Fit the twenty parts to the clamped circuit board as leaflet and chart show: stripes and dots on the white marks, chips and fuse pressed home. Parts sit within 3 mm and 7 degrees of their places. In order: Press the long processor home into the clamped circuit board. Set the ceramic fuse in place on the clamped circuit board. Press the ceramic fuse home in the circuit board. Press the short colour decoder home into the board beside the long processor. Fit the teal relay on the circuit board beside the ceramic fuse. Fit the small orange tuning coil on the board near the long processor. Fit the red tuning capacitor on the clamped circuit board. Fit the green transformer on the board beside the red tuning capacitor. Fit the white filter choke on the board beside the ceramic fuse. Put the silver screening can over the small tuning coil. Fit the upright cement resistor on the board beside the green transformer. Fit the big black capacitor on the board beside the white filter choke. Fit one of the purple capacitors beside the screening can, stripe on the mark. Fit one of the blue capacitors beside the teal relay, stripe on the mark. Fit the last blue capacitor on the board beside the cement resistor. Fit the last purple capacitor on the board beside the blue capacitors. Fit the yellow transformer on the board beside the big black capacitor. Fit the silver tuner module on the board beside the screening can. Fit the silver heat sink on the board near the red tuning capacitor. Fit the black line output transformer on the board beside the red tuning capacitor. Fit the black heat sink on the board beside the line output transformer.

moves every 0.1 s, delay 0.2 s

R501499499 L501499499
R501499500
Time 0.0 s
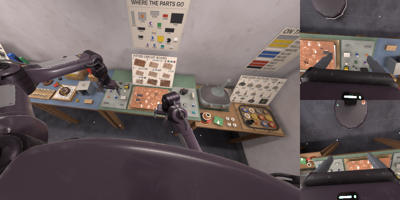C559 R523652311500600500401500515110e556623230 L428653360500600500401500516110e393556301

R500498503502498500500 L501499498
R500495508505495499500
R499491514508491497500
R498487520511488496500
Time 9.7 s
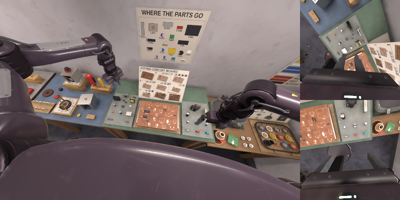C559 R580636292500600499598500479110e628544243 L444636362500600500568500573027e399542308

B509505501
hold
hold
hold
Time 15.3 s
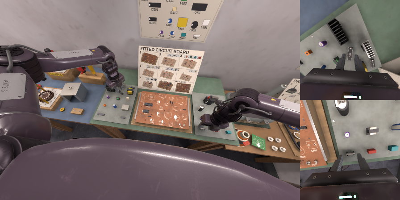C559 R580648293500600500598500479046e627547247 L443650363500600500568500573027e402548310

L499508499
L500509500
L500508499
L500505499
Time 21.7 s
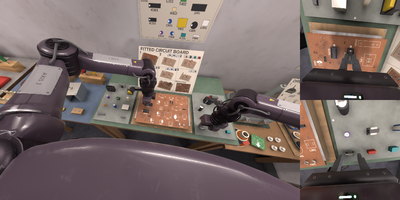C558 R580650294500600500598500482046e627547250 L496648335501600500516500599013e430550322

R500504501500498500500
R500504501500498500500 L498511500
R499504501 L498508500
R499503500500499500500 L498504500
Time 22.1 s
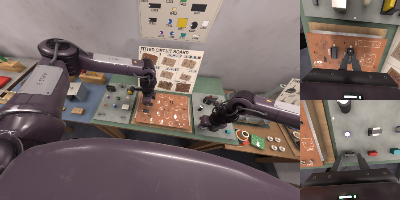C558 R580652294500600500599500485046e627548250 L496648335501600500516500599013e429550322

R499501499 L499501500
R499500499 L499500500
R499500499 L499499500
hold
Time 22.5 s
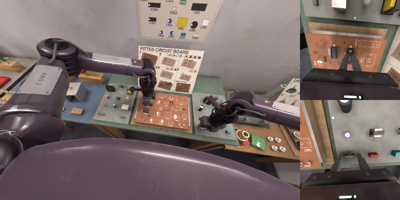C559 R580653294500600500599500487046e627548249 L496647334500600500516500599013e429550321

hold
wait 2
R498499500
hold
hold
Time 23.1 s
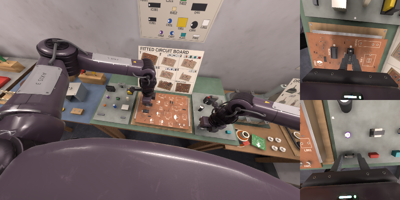C559 R580654293500600500599500487046e627548249 L496648333501600500515500599013e429550321

hold
R499500499500500499475 L499499500500500499510
hold
hold
R499499500
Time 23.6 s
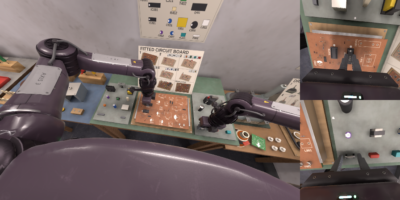C559 R579654293500600500599500487046e626548250 L496648333501600500515500599013e428550321

hold
hold
R499497499 L499498498
R499493499 L499494498
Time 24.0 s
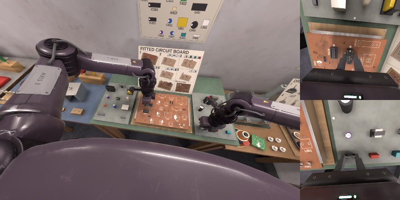C559 R579654293501600500599499487031e627548250 L496648334501600500515500599023e428550320

R498490499 L498491501
R497489499 L496490503
R493489500 L490491510500501500500
R487489501 L482492522501503500500
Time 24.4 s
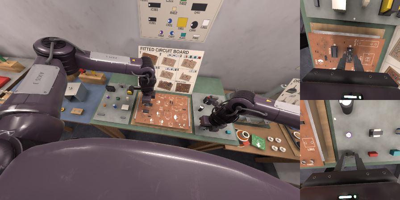C559 R579650293501600500599499487031e627547249 L495644334501600500516500599023e427548320

R481489502 L475494531500505500500
R478490502 L470496537500506501500e491492498
R476491502 L468497540500506501500e494491498
R477493502500501500500e491497522 L468499540500505500500
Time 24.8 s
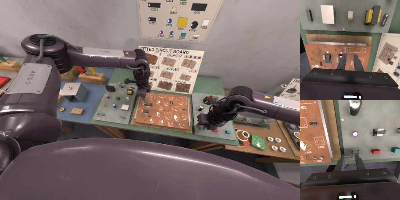C559 R573646294501600500599499487031e626546252 L487642345501600500521500598023e423546319

R477494501e489496524 L469501539501505500500
R476495502e488494525 L469501539501506500500
R476498502 L472504534500505500500
R477499502 L478506527501504500500
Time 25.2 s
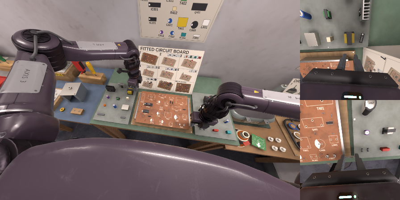C559 R563643295501600500599499486031e622545262 L474642363501600500529500596023e421543318

R478500502 L485508518501503501500
R478500501500501501500 L492507509
R480501501 L497507503
R484503501 L499508499
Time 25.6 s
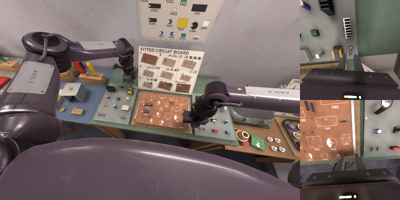C559 R552644297500600500599500485031e615546273 L465646374500600500535500594023e425546319

R489504500 L500507499
R494503500 L500506499
R498502500 L500504499
hold
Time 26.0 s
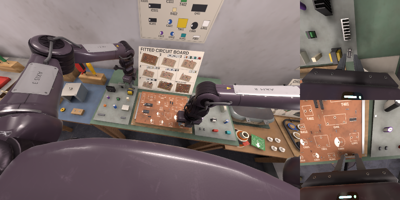C559 R547646297500600500599500485031e611547278 L465650375500600500535500594023e426548319

R500500499 L500500498
R500500499
hold
hold
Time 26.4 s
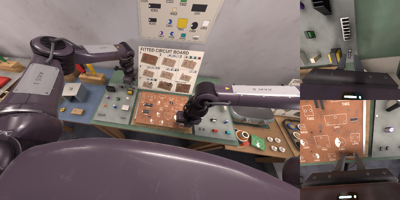C559 R547646298500600500599500485031e611547278 L465651374500600500535500594023e426548319

hold
hold
hold
R501499499 L501499498
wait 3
R500501499 L499500499
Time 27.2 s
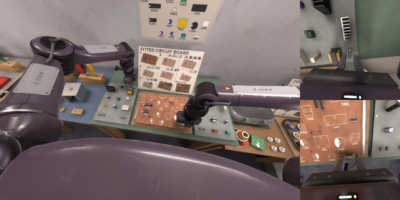C559 R547646298500600500599500485031e611547278 L465651374500600500534500594023e426548319

L499501499
R499502498 L500502499
R499504498 L500503498500501500500
R500505499 L500504498
R500505499 L499504499500501500500
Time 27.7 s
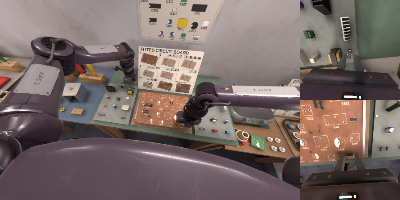C559 R547647297500600500599500485031e611548278 L465652374500600500535500594023e426549320

R500507499 L499504499
R500510499 L500504498500501500500
R500510499 L500504499
L500504500500501500500
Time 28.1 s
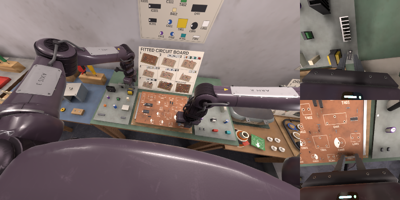C559 R547648298500600500599500485031e611548279 L465653375500600500536500593023e427550320

R500505499 L500504500
R500503498 L500503500
R500501498 L500501499
R500500499
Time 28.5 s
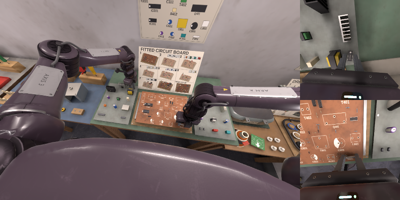C559 R547648298500600500599500485031e611549279 L465655375500600500537500593023e428551320

hold
hold
hold
hold
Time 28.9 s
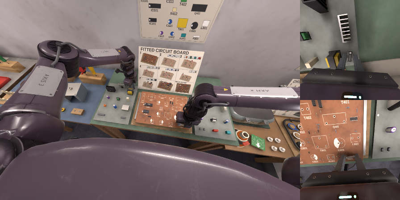C559 R547648298500600500599500485031e611549278 L465656374500600500537500593023e427551320

R500500499500500499510
hold
hold
hold
hold
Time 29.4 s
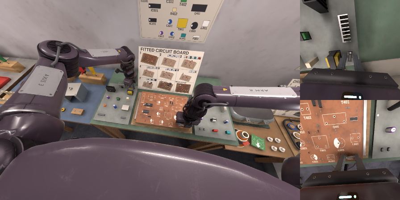C559 R547648298500600500599500485031e611549279 L465656374500600500537500593023e427551320

hold
R500497498
R500494498
R500494499500500501500
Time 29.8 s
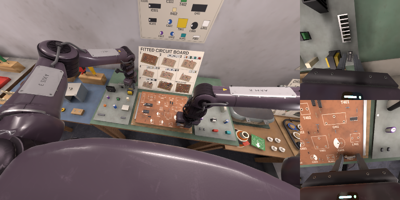C559 R547648297501600500599499485041e611549279 L465656374500600500537500593023e427551320

hold
hold
hold
R499499499500500500473
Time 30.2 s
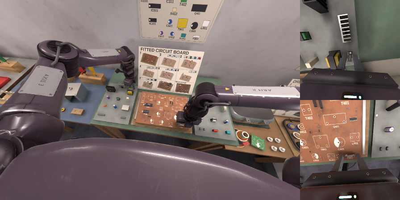C559 R547647297500600500599500485041e611548278 L465656374500600500537500593023e427551320

hold
hold
hold
hold
hold
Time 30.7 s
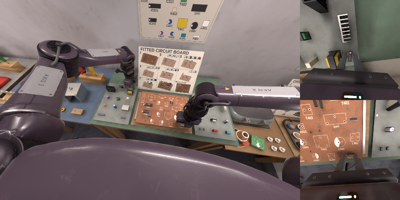C559 R547647297500600500599500485018e611548278 L465656374500600500537500593023e427551320

R500501499
R500503499
R500504499
R500507499e497501504
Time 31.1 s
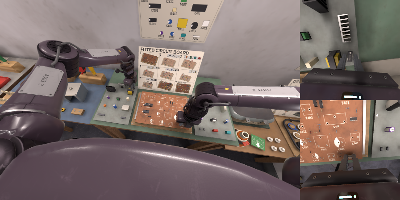C559 R547647297500600500599500485014e611548278 L465656374500600500537500593023e427551320

R500510499
R500512499500500499500
R501513499
hold
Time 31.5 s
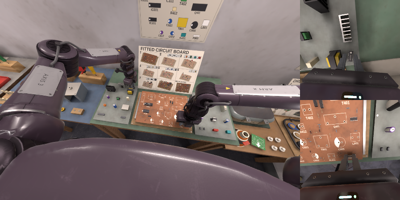C559 R547647298500600501599500485014e611547279 L465655375500600500537500593023e427551321

R500500500500500500500
hold
hold
hold
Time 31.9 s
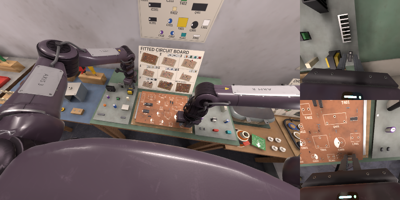C559 R547647298500600500599500485014e611547279 L465655374500600500537500593023e427551320

hold
L500499499500500500484
hold
hold
hold
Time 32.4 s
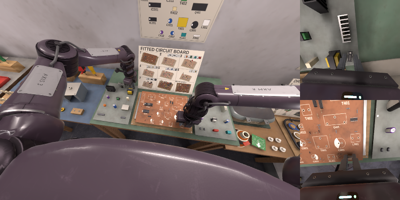C559 R547647298500600500599500485014e611547279 L465655374500600500537500593022e427550320

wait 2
R500499499 L500498498
R500496499 L500494498
R501493499500501500500 L500489499
R504492498500503500500 L499483499
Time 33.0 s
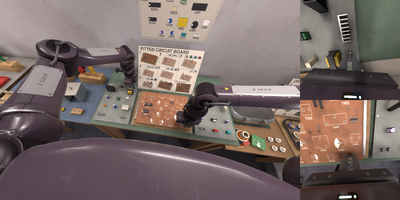C559 R547647298500600500599500485014e611547278 L465655374500600500537500593013e427550320

R511492497500507500516 L500478497
R523494496500515500500 L502476495
R535496494501522500500 L505478488500499500500
R544499493501528500500 L511482477500497500500
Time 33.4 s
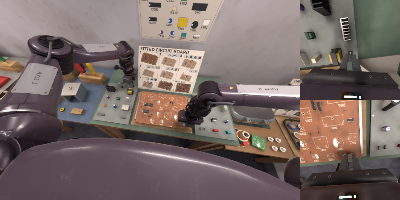C559 R549644297500600500598500480014e613545275 L465648374500600500537500593013e425547319

R548501492500531500500 L516486467500496500500
R549502492500531500500 L520491460500495500500
R549502492500531500500 L521495457499495500500e495496498
R548503493500531500500 L522498456499495500500
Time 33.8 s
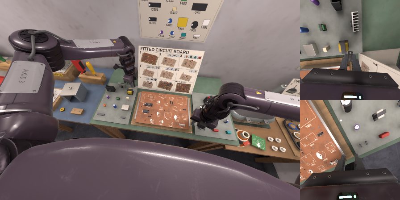C559 R567643295500600501582501443030e624546257 L470640365500600500534500594013e419542317

R548504493500531500500 L522501456500495500500
R548505493499531500500 L522504455500495500500
R547505492499530499500 L521504456499495500500
R546505493500530499500 L521506457499495500500
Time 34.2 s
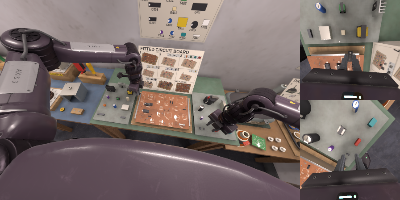C559 R592645291499600501541501409030e629549232 L481639344500600500525500597013e418543317

R542505494500528500500 L519508460500495500500
R535504494500523500500 L515508467500496499500
R525504496500516499500 L511508477500497499500
R512503498500509499500 L506507486e509503503
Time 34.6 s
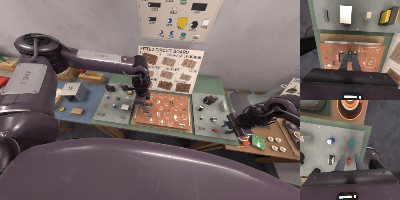C559 R610647289499600500502500400030e629550223 L489642328499600500518500598013e421546319

R504502499 L501505494
R501501499500501500500 L499502498
L499501499
hold
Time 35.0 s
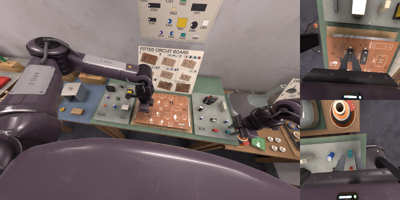C559 R617650288500600500486500401030e629550221 L492645321500600500516500599013e424548320

hold
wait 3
R498499499
L498500500
R498499499
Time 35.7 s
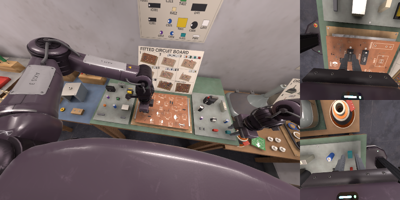C559 R617650288499600500485500401030e629550221 L492645321500600500516500599013e424548320

hold
hold
L499500499500499499500
L499501499
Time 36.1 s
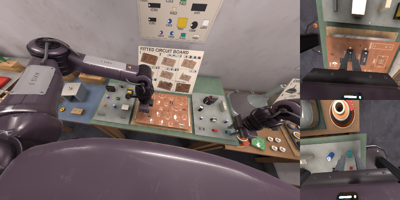C559 R617650288499600500485500401030e629550221 L492646321500600500516500599013e424548320

L499501499500500499500
L499502499
L499503499
L499503499
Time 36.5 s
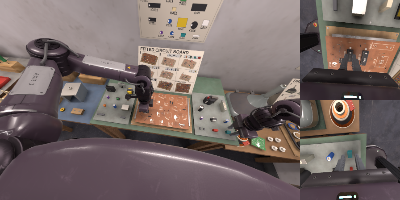C559 R617650288499600500485500401030e629550221 L492646321501600500515500599013e423549319

L499502499
L499502499
hold
hold
R499500500 L499505499
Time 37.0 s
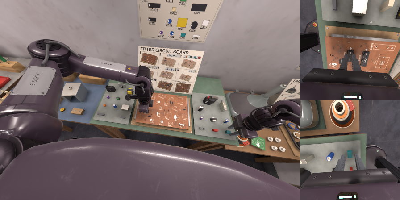C559 R617650288499600500485500401030e629550222 L492647321501600500515500599013e423550320

R499501500 L499508499
R499502499 L499510499
R499503500500500499500 L499513499
R499504501 L499514500
R500504501 L499514500
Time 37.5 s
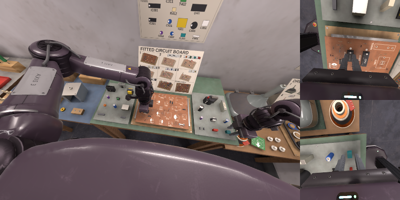C558 R617650288499600500485500401030e629550223 L492648322501600500515499599013e424550320

R500504501500501500500
R499504501
R499504501 L499510500
R500504500 L499506500
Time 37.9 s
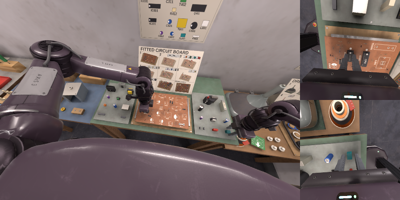C558 R617653289500600500485500401030e629550225 L492648322501600500515500599013e424551321

R500503500 L499503500
R499501499 L499500500
R499500499 L499499500
R499500499 L499498500
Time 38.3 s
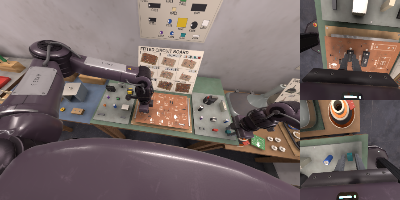C559 R617655288500600500484500401030e629550224 L492648321501600500515500599013e423550320

hold
hold
L499499499
hold
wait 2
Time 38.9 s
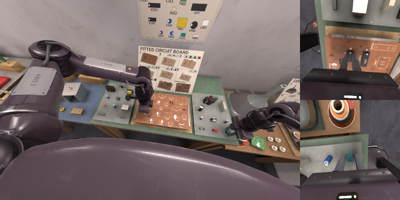C559 R617655288500600500484500401030e629550224 L492648321501600500515500599013e423550319

hold
hold
hold
hold
R499499499500500499480 L499499499500500500510
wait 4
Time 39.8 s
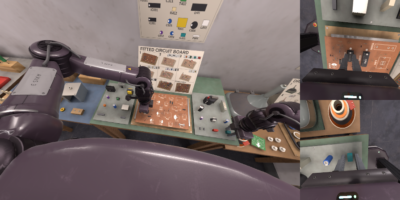C559 R617655288501600500484500401030e629550224 L492648321501600500515500599013e423550319

hold
hold
R499497499 L499498499
R499493499 L499494500
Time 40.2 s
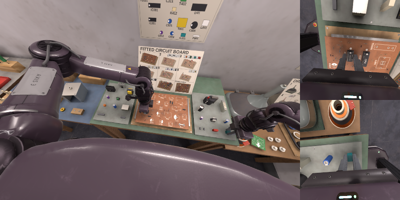C559 R617655288501600500484500401015e629550224 L492648321501600500515500599023e423550319

R497488499500500500490 L497491500
R493483500 L494490500500500500504
R483480502 L484492502
R469479503 L470494505
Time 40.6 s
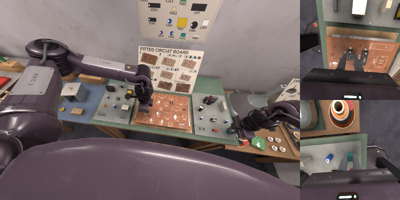C559 R616651288501600500484500401015e629550222 L491645321501600500515500599023e422549319

R457480505 L458496507
R450482506 L452497508
R447486507 L449499509e460495477
R447489506 L449501509e463495475
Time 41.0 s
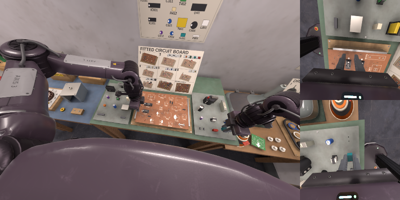C559 R599642290501600500484500401015e629549228 L475643324501600500515500599027e406547313

R448492506 L449502509e467496474
R448494506 L449503509500500501500e469499473
R447496507 L449504509
R447498507 L449505509
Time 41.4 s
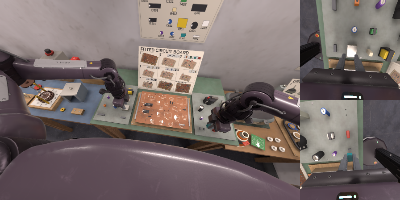C559 R579639293501600500485500401015e629549242 L455644328501600500515500599027e394546304

R447499506 L449506509
R448501506 L451506508
R449504506e460476555 L457506507e492503489
R451505506e456476551 L466506506
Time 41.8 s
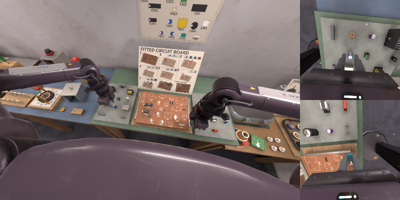C559 R553639297501600500485500401015e617550271 L430647333501600500515500599027e381547288

R458506506e463495537 L477506504
R465509503 L489505501
R478509502 L497502500501500501500
R490507501
